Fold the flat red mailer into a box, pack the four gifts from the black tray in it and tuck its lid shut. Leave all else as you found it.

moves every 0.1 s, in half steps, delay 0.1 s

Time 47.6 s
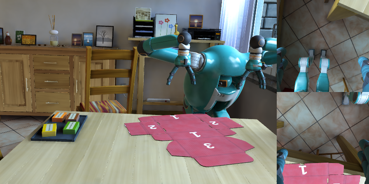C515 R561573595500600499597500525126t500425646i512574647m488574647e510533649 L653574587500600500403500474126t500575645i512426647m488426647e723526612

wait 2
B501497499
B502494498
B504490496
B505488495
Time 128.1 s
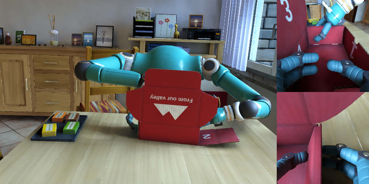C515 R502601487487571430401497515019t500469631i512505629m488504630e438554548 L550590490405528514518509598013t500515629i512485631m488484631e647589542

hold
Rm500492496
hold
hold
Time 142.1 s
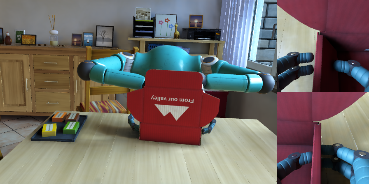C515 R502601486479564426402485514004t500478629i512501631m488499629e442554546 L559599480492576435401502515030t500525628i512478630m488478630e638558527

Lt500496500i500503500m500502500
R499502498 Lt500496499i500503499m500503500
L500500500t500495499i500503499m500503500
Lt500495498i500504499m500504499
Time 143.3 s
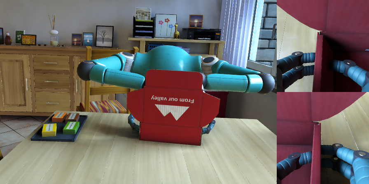C515 R502601486480565427402486515004t500478629i512501631m488499630e442553546 L560599480492575434401503515018t500519629i512484630m488484630e638558527

L508512497497500492500t500490496i500509496
L508512497496500491500
L508514497496500491500t500489495i500510495
L509514496497500492500m500508496
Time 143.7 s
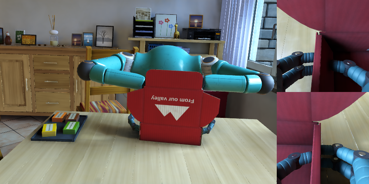C515 R502601486480565427402486515004t500478629i512501631m488498629e442553546 L560599480495572431402507516017t500519628i512484631m488485630e638558526

L509516496497500490500
L511516495497500490500t500488495i500512494m500509496
L511518495497500490500
L511518495497498490500
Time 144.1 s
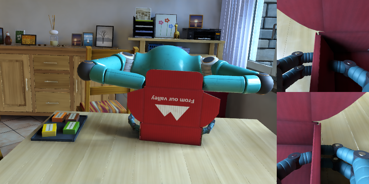C515 R502601486480565427402486515004t500478629i512501631m488498629e442553546 L560599480496571430402511516018t500519628i512483631m488485630e637558526

L512520496497498490500t500487495i500513493m500510496
hold
Lt500485494i500514492m500510495
hold
Li500515491m500511494
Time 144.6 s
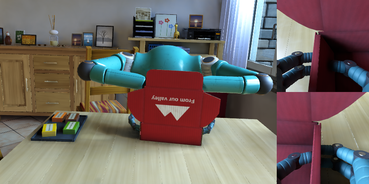C515 R502601486480565427402486515004t500478629i512501631m488498629e442554546 L560599479498570428402513515018t500519628i512483631m488485630e636559525

L511518495501500494500
L509518496502500499500
L509516496502498503500
L509516496503498505500
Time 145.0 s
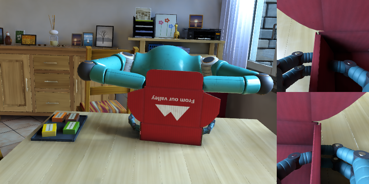C515 R502601486480565427402486515004t500478629i512501631m488498629e442554546 L560599479496570429402510515017t500519628i512484631m488486629e637559526

L508514497502500506500
L508512497502500506500
L505512497502498506500
hold
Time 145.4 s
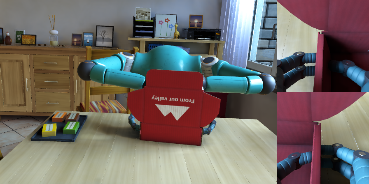C515 R502601486480565427402486515004t500478629i512501631m488498629e442554546 L561599479492570430401504516011t500516627i512487629m488488628e640559528

Lt500488495i500512493m500510496
L500508500
Lt500490496i500511495m500509498
hold
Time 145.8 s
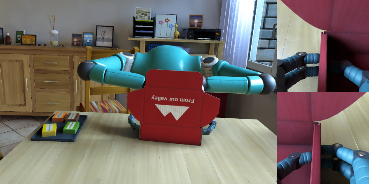C515 R502601486479565427402486515004t500478629i512501631m488498629e442553546 L561600479492570430401504515005t500512627i512490628m488490627e640559528

Lt500490496i500511495
L502510499495502496500t500494498i500508496m500506499
L502514499487502492500t500496499i500506497m500504500
L504518499482502488500t500497500i500505497m500502500
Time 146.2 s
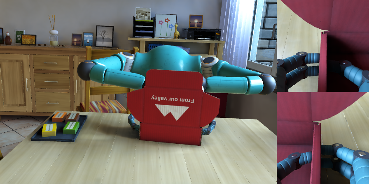C515 R502601486479565427402486515004t500478629i512501631m488498630e442553546 L561600479492568427401505516005t500512628i512490629m488491628e640559528

L506520501481502487500t500498500
L507520500482502488500t500498500i500504498m500500501
L508520501486500490500t500498500
L508520501488500494500t500497499i500502500
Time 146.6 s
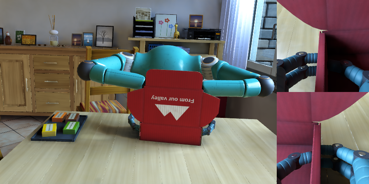C515 R502601486480565427402486515004t500478629i512501631m488498629e442553546 L562600479497559420402515516007t500514629i512489629m488491629e638562527

Rt500517490m500490493 L506520501
hold
Lt500498499
Rt500513493i500490493m500492495 Li500501500
R502502499496500498500t500505498i500496498m500497498 L506520501492500503500t500499500
R506502501495500493500t500499500i500501500m500501500 L504518502496500508500t500501500i500499500m500499500
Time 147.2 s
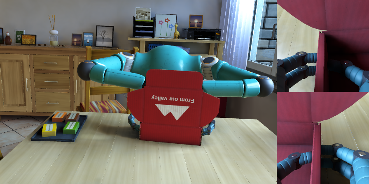C515 R502601486480565427402486515004t500478629i512501631m488498630e442553546 L562600479497559420403516516007t500514629i512489630m488491629e638562527

R510502503493500490500t500498500i500502500m500502500 L501516502499500513500t500502500i500498500m500498500
R513502505491500487500t500497500i500503500m500503500 L498512501500500517500t500504500i500497500m500496500
R516496508493500487500t500496499i500504499m500504499 L498500504502500516500t500505500i500496500m500495500
R515484511497500490500t500492499i500520499m500520500 L497488510505500514500t500511501i500487500m500485500
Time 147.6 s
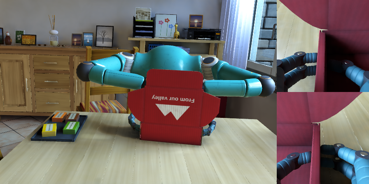C515 R503601487483564425402493516010t500476630i512504632m488502630e441555547 L562600480492562422401507516011t500516629i512487630m488488630e641562528

R510460515500500493500t500489502i500527498m500527499 L499466516510500507500t500510500i500484500m500483500
R504440519504498495500t500494500i500520499 L499448523516500501500i500488500e503456498
R491430519506496498500t500501500i500509500m500511500 L496442532523500498500t500503500i500496500m500496501
R479426515504490499500t500505499i500501500m500502500 L491444536529500499500
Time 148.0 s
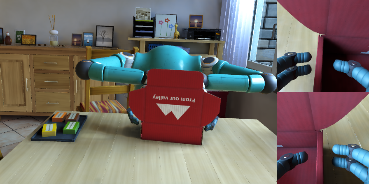C515 R505591491488566426401499515044t500466630i512528630m488527630e438549548 L561593484489570429401500516038t500527629i512472630m488471630e642554529

R463432504503480500500t500505500 L475458540532502504500
R454440494502474499500i500499500 L457474543534502510500i500501500
R454454491502474499500 L446490541535502514500m500501500
R463468492500476500500 L442504536533504516500
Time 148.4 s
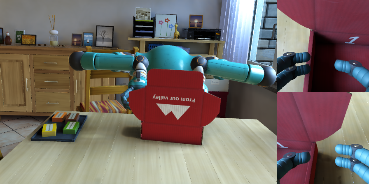C515 R497577491499567426400499500039t500472629i512527630m488528630e426541559 L554585493484584448402492516038t500528629i512472630m488472631e636550525

R478482493500486500500 L449524524533504516500
L457542511535506514500
L467556502533506511500
R502502499500500500500 L473562497530506511500
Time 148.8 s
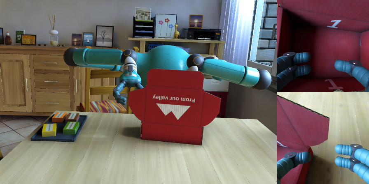C515 R493574490506567426400499492038t500472629i512527630m488527630e422540563 L544591498473592471404477516038t500528630i512473630m488473631e631556523

L482560498523506508500
L490552497516504506500
R500500500 L496542498
L500532500
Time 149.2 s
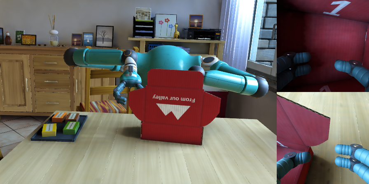C515 R494574490506567426400499491038t500472629i512527630m488527630e422540563 L540602498468594486406470515038t500528630i512473630m488473631e630562523

L501524502500500500500
L501524502
L500524503m500497503
Lm500496504
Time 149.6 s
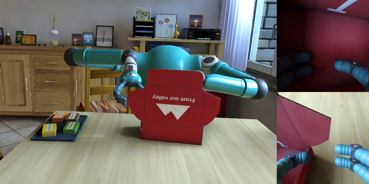C515 R494574490506567426400499491038t500472629i512527630m488527630e422540563 L540606498468594487406470515036t500528630i512473630m488476628e630564523

Lm500495505
hold
R499500496500498500500 Lm500494506
R497498475494492499500 Lm500493506
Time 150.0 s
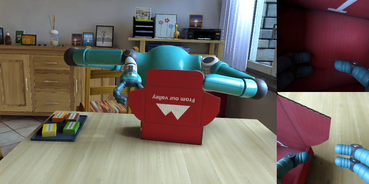C515 R494574490506567426400499491038t500472629i512527630m488527630e422540563 L540606498469594487405471515036t500528630i512473630m488476628e630564523

R499498457489486498500e492506506
R511500457489488498500e502506496 L498522501m500492507e511506505
R526498471492492499500 Lm500491507
R530500498 Lm500491508
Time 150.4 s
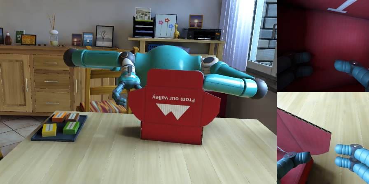C515 R494573484512563423401499484038t500472629i512527630m488527630e422542563 L540606498469594487405471515036t500528630i512473630m488476628e630563523

R528500522500498500500 Lm500490508
R530500535506498501500
R535500539511498502500m500496500 Lm500489508
R543502536514498502500i500497500 Lm500489508
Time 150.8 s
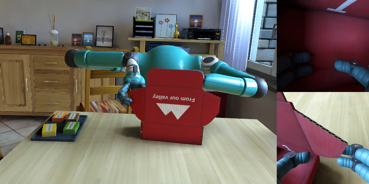C515 R501573488513564424402499483041t500472629i512529631m488532631e425541560 L540605498469594487405471515036t500528630i512473630m488475629e630563523

R548506530515496504500m500493499 Lm500488508
R550510521514490502500
R549514514511484502500i500496499m500495500 Lm500487508
R547516501506482501500i500496499 Lm500487509
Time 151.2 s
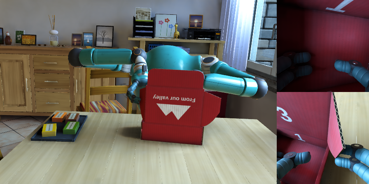C515 R509574494514570430402499479038t500472629i512528631m488526630e430540556 L540605498469594487406471515036t500528630i512473630m488475629e630563523

R545516487499482498500m500500501e522508482 Lm500486509
R539514472492484496500m500502500e515512487
R534510461487484495500m500503500 Lm500485509
R523510454485486493500i500497500
